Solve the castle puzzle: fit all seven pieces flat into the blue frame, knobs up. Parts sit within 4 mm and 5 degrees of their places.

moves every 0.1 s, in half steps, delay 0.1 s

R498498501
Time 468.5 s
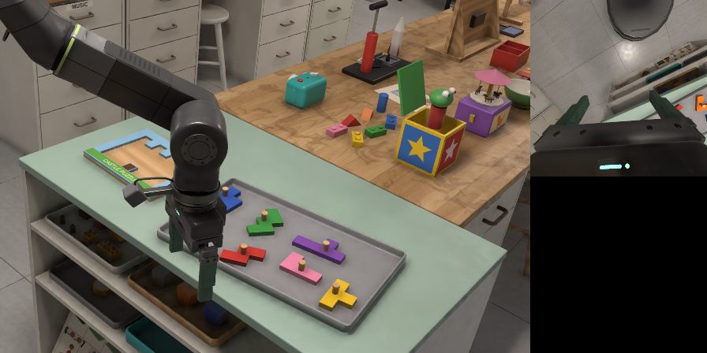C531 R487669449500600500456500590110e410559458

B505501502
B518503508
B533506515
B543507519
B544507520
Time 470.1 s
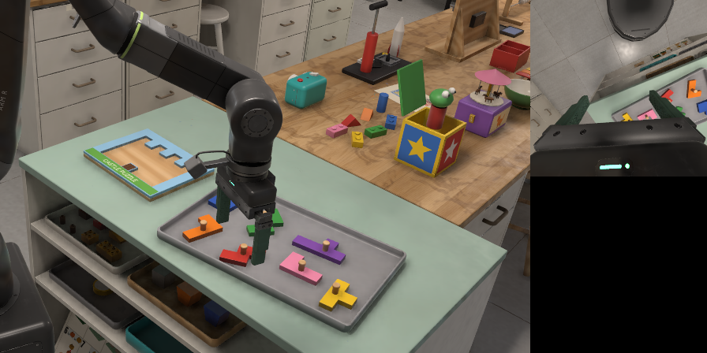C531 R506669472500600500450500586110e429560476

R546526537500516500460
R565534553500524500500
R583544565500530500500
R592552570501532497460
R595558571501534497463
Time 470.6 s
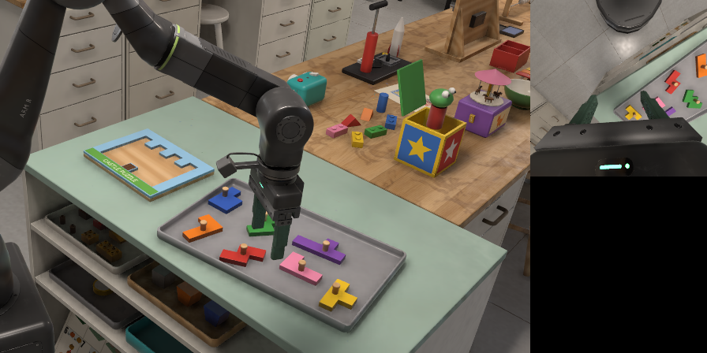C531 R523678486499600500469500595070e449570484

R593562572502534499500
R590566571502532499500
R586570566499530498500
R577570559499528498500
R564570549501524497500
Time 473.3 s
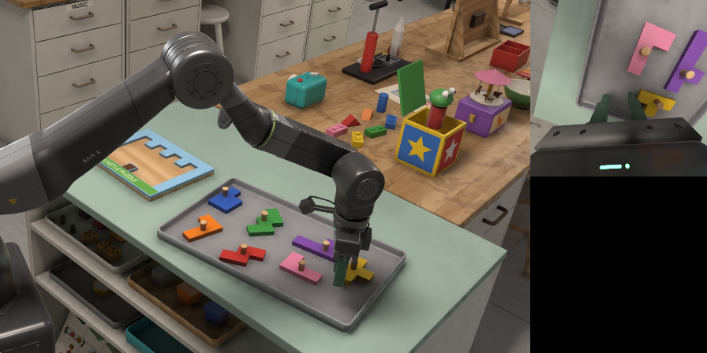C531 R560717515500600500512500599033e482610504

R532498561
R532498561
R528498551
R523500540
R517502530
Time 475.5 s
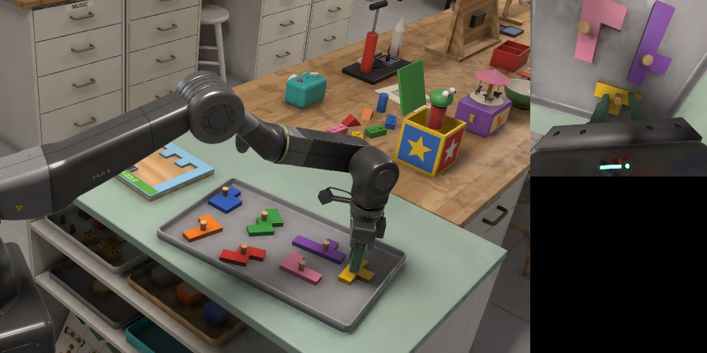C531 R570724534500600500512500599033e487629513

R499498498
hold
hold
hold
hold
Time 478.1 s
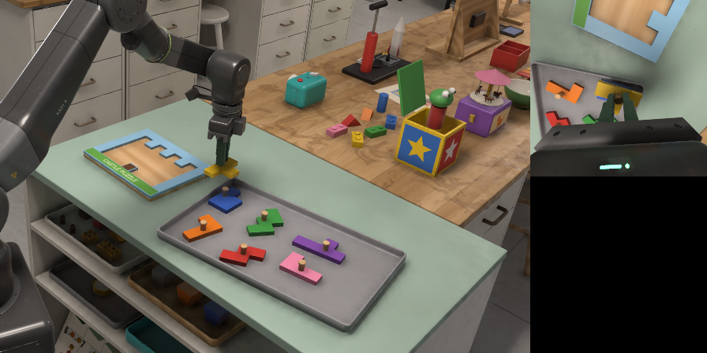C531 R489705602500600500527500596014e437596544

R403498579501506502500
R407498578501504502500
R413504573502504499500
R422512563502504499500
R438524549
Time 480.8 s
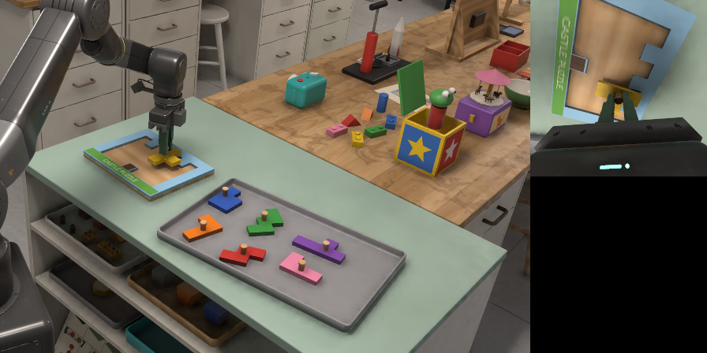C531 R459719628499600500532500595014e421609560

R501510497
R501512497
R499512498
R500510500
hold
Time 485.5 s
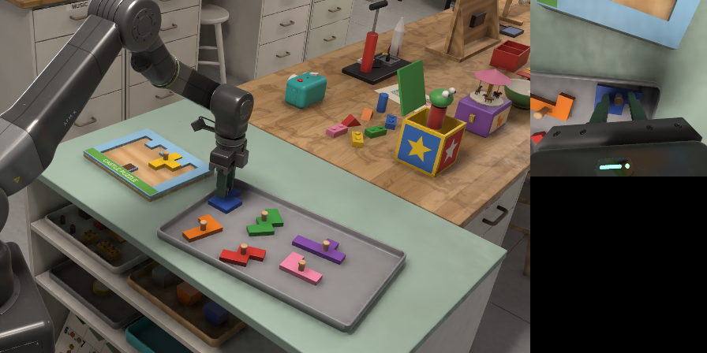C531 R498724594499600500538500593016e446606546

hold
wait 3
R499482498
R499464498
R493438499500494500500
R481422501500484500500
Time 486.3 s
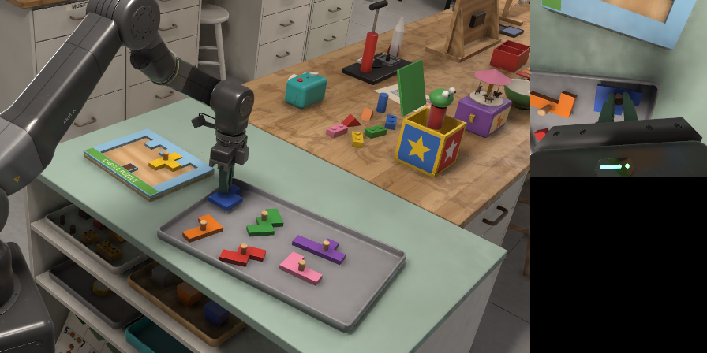C531 R498719594499600500537500593014e444601544

R454426510500462500500
R431444516500442500500
R419470519500432500500
R417490519500428500500
R417498519500428500500
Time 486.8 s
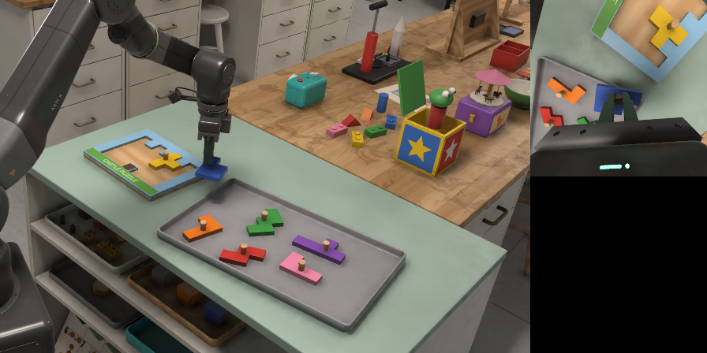C531 R482705598500600500491500600014e432591542

R417496519500430500500
R419498519500430500500
R421500518500432500500
R427504517501438502500
R434510514501444502500
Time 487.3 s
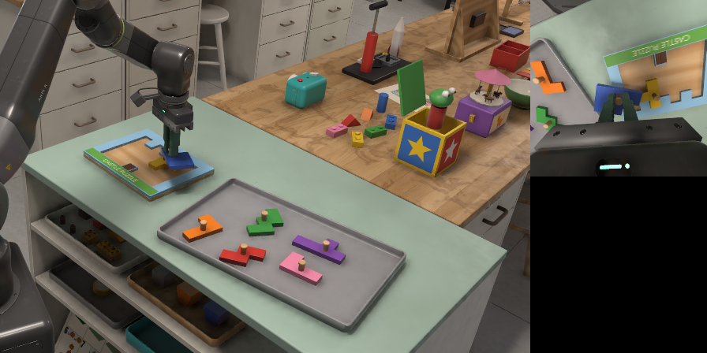C531 R460705603500600500431500573014e420587544

R446524511500454500500
R458538509500464500500
R476542504500478500500
R489540500
R497530497
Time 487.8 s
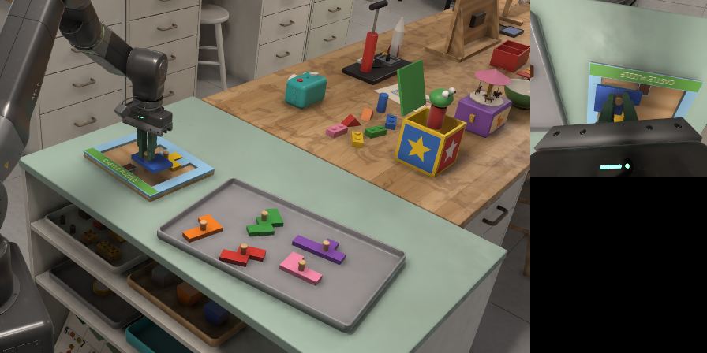C531 R449714606500600499411500546014e416592549

R499518498
hold
R499500498
hold
R499498498500498500500
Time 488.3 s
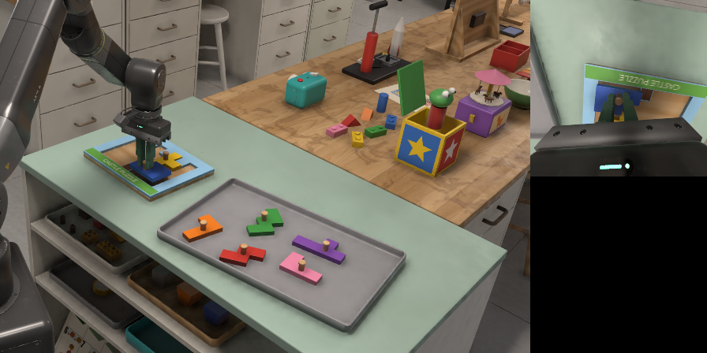C531 R449718606500600499411500546014e416593550

hold
hold
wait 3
R500502496
R500506496
R499512498
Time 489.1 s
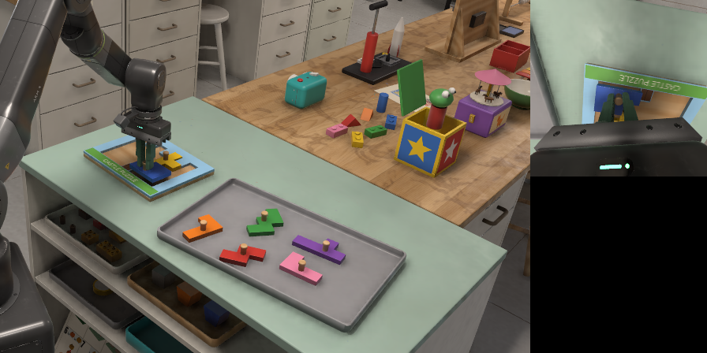C531 R449719606500600499411500545014e416593551

R499514498
R498514496
R498512494
hold
R498500496
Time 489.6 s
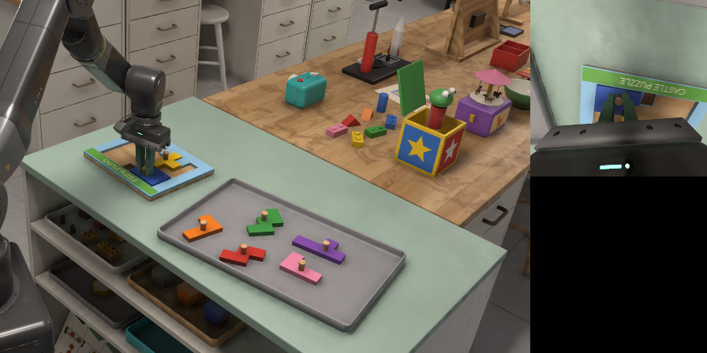C531 R449723606500600499411500545014e417595552

hold
hold
R499498498500500500519
hold
hold
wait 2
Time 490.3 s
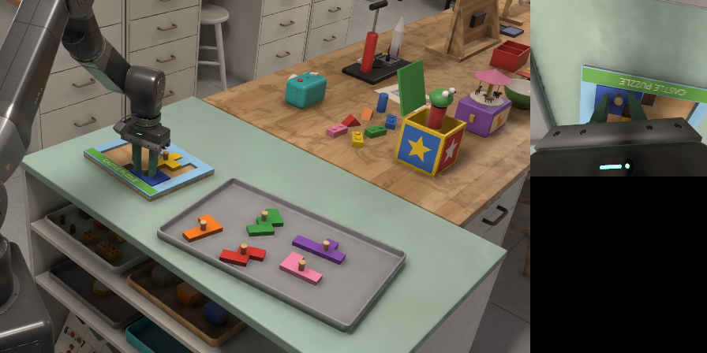C531 R448723606500600499411500545033e417595552

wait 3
R499484498
R502466495
R514446486502502499500
R532434472
R558444448500504500500
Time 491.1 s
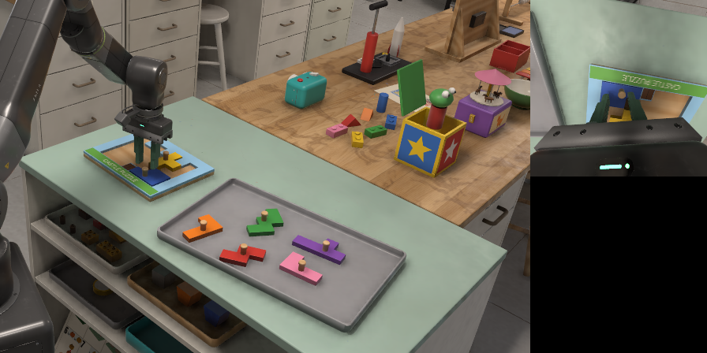C531 R452713603500600500411500546033e417589546

R582466427
R594484418500504500500
R596494419500506500500
R595498417500506500500
R597498416500506500500
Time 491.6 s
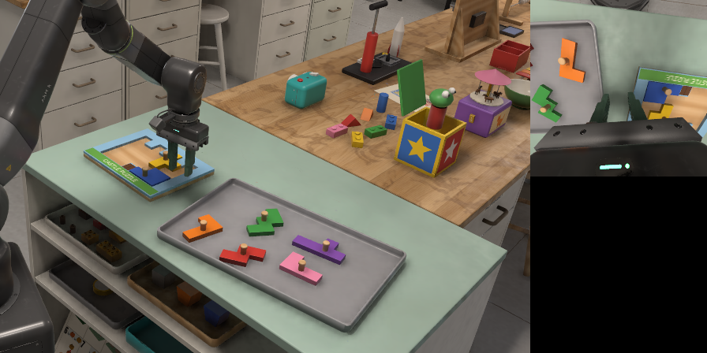C531 R477708582499600500414499550033e431584535

R597498416499506498500
R595498417
R595498417499504498500
R595498417500506500500
R595500417500506500500
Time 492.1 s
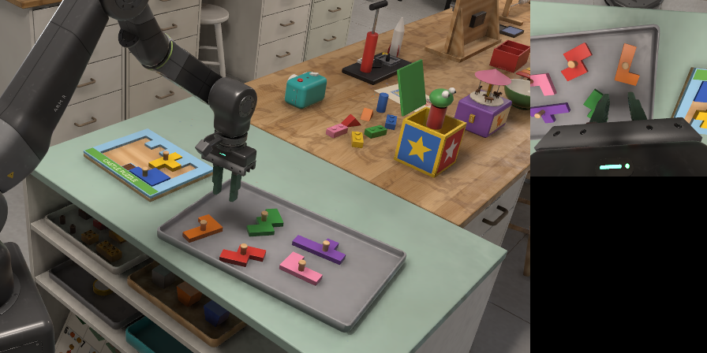C531 R504708560499600500416499554033e447585525

R595498417499506498500
R594498418497506499500
R591500421
R585504428500504500500
R575506434499506498500
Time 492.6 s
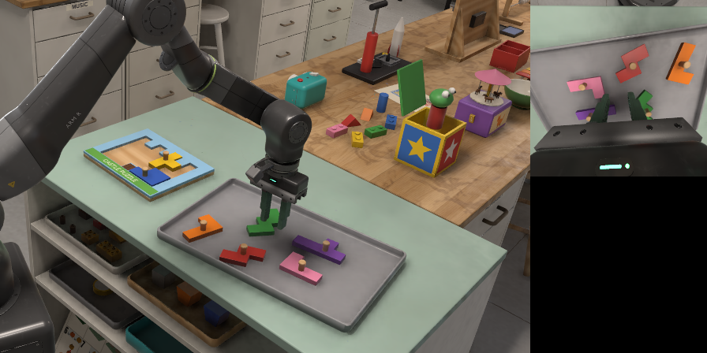C531 R530708539499600500419499558033e462591515

R562514446499504498500
R547524457
R532530472500502500500
R517532484
R508526492
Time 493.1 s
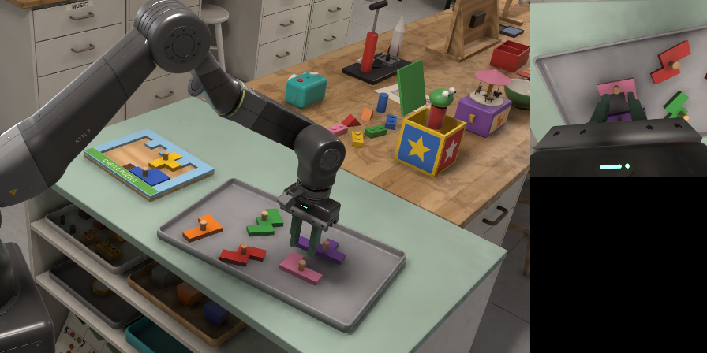C531 R542715529499600500420499560033e472599511

R501518497
R497508499
hold
hold
hold
hold
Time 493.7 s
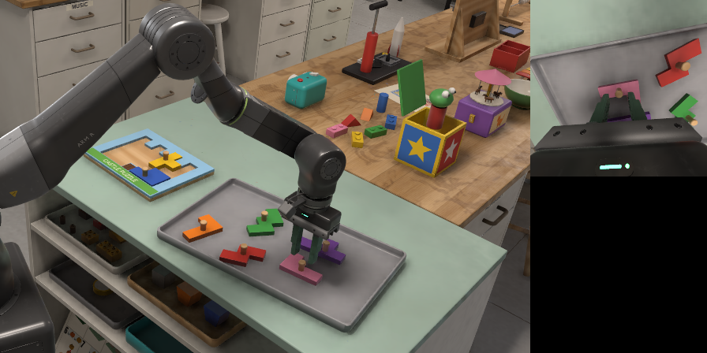C531 R542718529499600500420500560033e473600511

R498500501
hold
hold
R498498501
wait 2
R497506499
R497516499
R497522499
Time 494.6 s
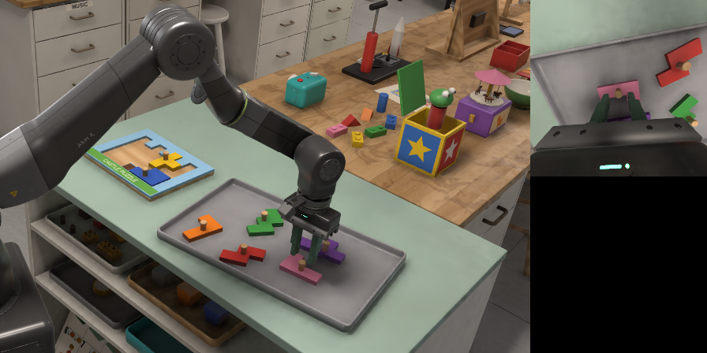C531 R542720529499600500420500560033e473602512

R498520501
R498516501
R497512499
hold
hold
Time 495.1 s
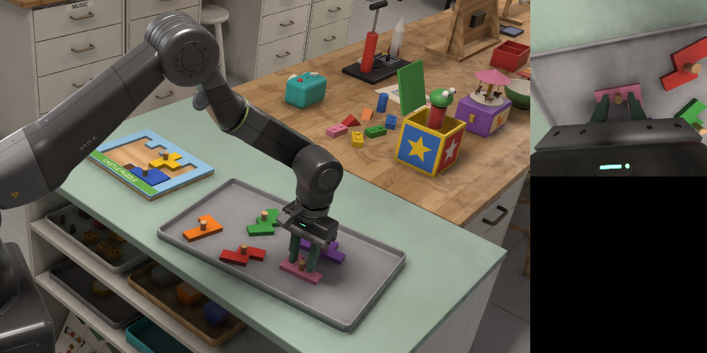C531 R542724529499600500420500560033e475604512

R500498500499500498467
hold
hold
R497498499
hold
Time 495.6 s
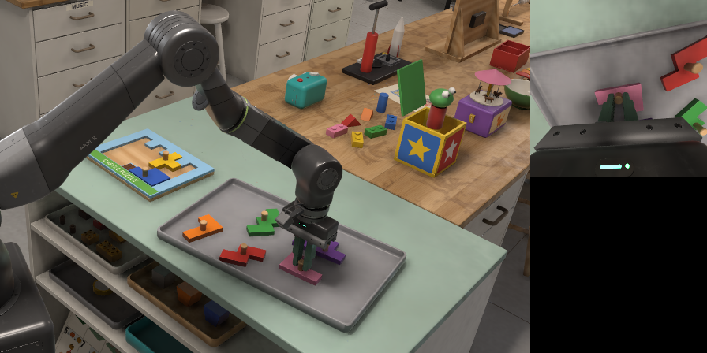C531 R542724529500600499420500560014e474604512

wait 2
R498484501
R498466501
R492440508502496499500
R484424518502492499500
R459426547500480500500
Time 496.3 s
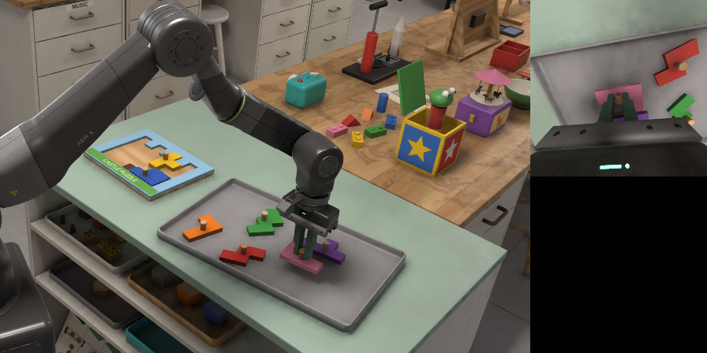C531 R540713531500600500418500558014e469597511

R438444575499466503500
R425468592498460501500
R421488596500458500500
R418498599500456500500
R420498598501456502500
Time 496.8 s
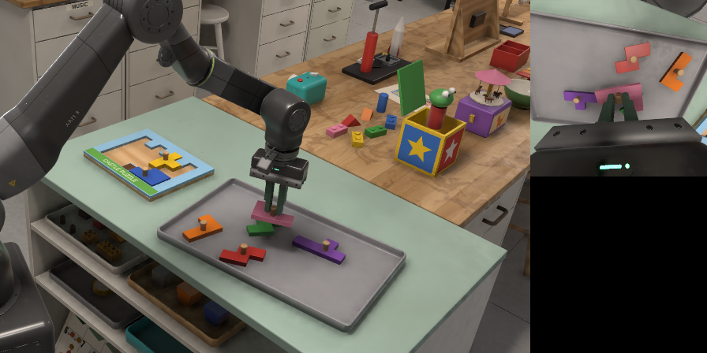C531 R521705555500600499403501525014e455590522

R420498598501458502500
R421498596502458499500
R419500597502456499500
R419498597501456502500
R421498598501456502500
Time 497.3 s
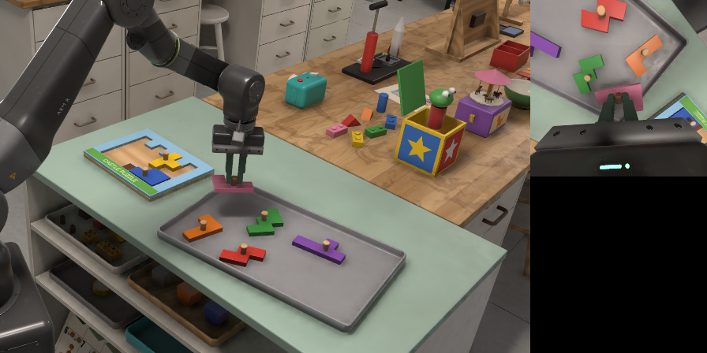C531 R498705582500600499401500483014e442590535

R421498598502458499500
R422498595502458499500
R423500591500458500500
R431506583501462502500
R439512573501468502500
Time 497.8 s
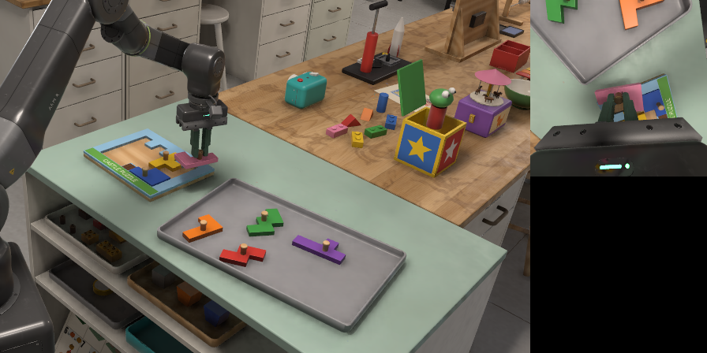C531 R477706608500600499415500447014e430595547

R453524559503474501500
R464536543502480499500
R480542524500488500500
R490538508
R497528499
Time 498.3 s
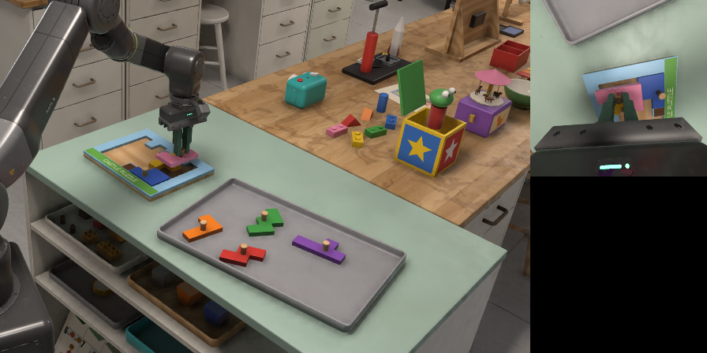C531 R469715618500600499425499434014e427604555

R498518496502500499500
hold
R501500497
hold
hold
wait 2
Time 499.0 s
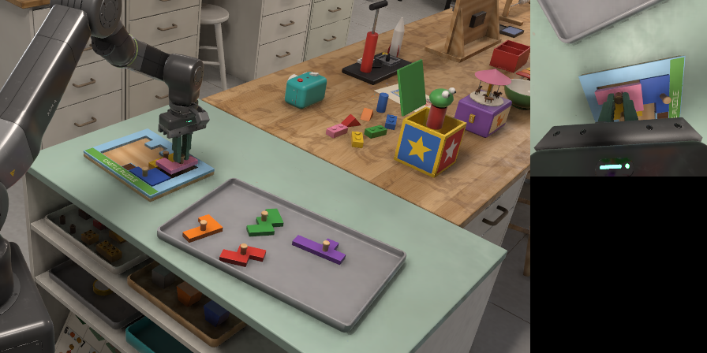C531 R469718618500600500425500434014e427605556

hold
R500496496
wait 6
R499504498
R499508498
R499512498
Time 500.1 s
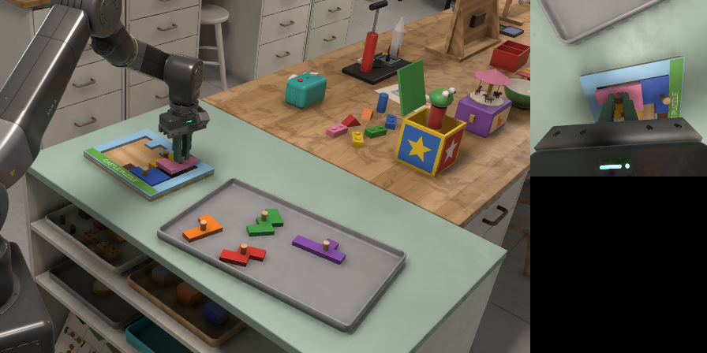C531 R469719618500600500425500434014e427605556

R499514498
R499516498
R499512498
R501506497
hold
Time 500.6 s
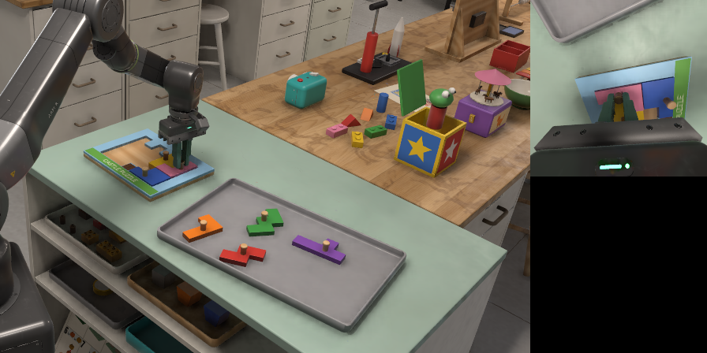C531 R469723618500600500425500434014e428607557

hold
R498500496
R498500496500500500519
hold
hold
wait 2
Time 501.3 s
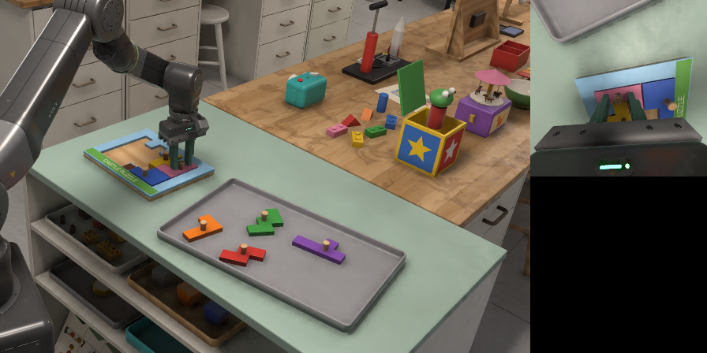C531 R469723618500600500425500434033e428607557

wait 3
R499482498
R502464495
R515442483
R534432467
R563442443500502500500
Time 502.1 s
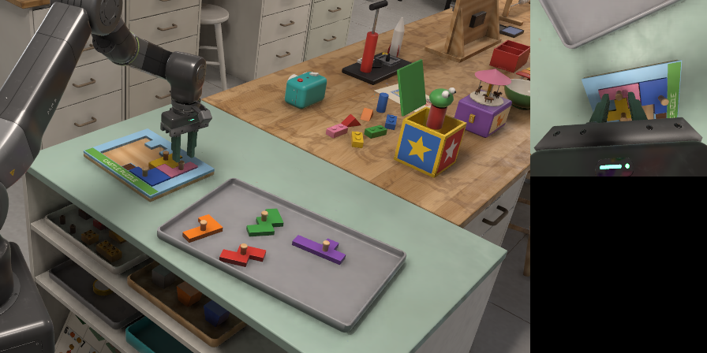C531 R473712614501600500425500434033e429600552

R587466423500504500500
R596486413
R597494410500502500500
R597498410500504500500
R596498413
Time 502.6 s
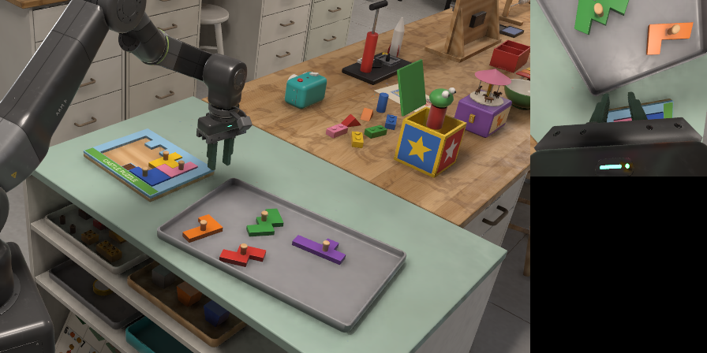C531 R499708592500600500423500436033e443596540

R588500420
R579504428499502498500
R565514438499504498500
R553524450
R536532466
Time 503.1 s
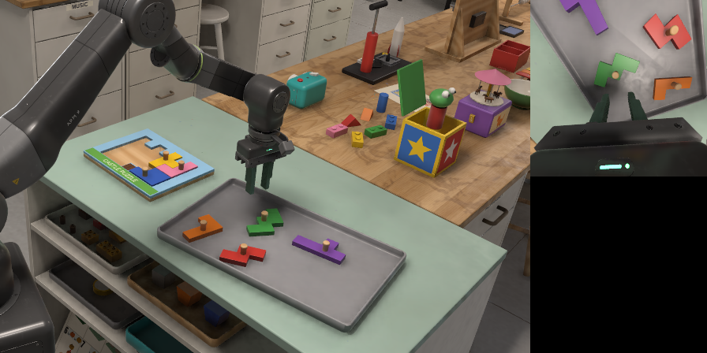C531 R519711574500600500422500438033e455599533

R520534481
R507528491
R500518496
R499508498500500500500
hold
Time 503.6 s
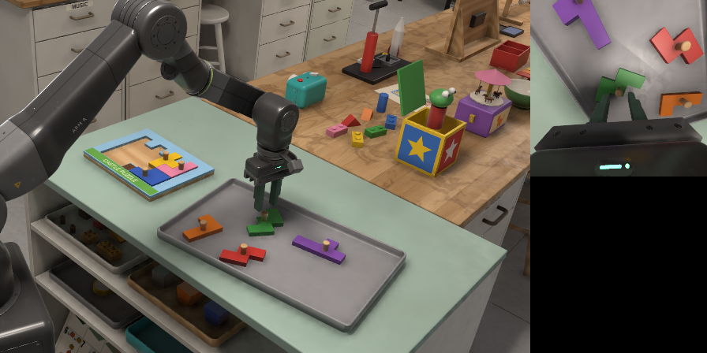C531 R522718572500600500422500438033e459603533

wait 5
R498498501
hold
hold
hold
R498508496
R498518496
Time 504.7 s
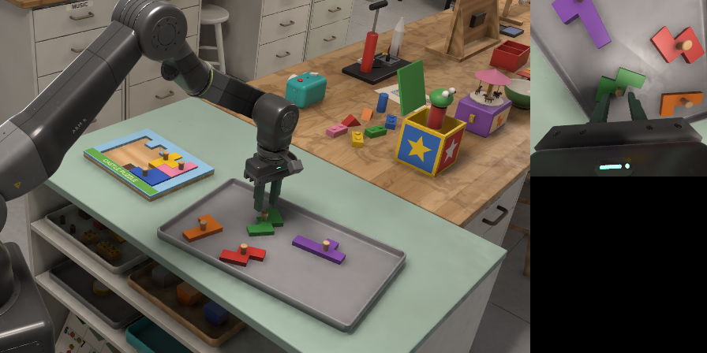C531 R522718572500600500422500438033e459603533

R498522496
R498522496
R498518496
R499512498
hold
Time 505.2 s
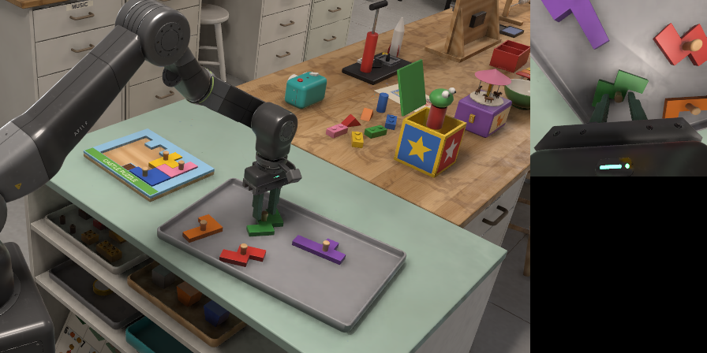C531 R522724572500600500422500438033e460606535

hold
R499498498500500500467
hold
hold
hold
hold
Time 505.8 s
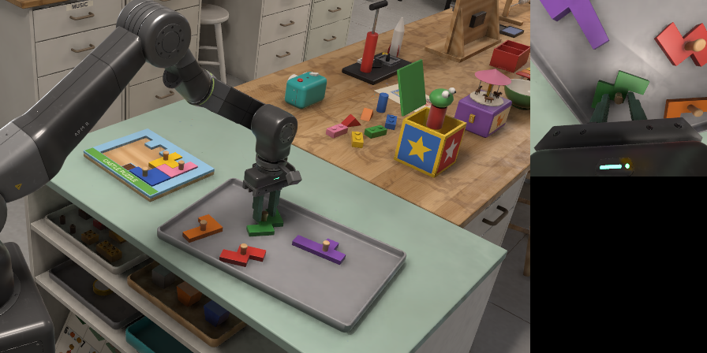C531 R522724572500600500422500438015e460607535

hold
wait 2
R499484498
R497464499500502500500
R492438506500506500500
R482420514500516500500
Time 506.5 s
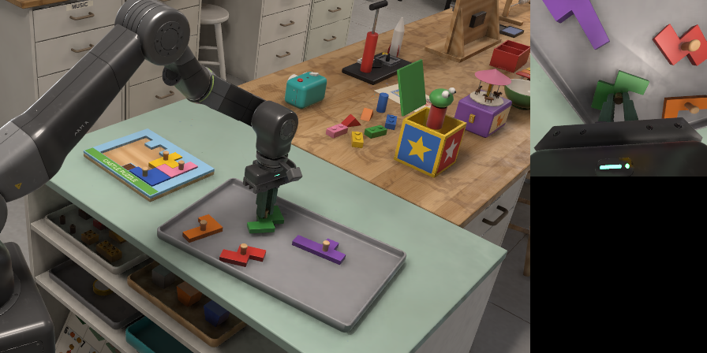C531 R522719572500600500421500439014e458602533

R458426535500538500500
R434446555500558500500
R424472568500568500500
R424490568500570500500
R424498566501572502500
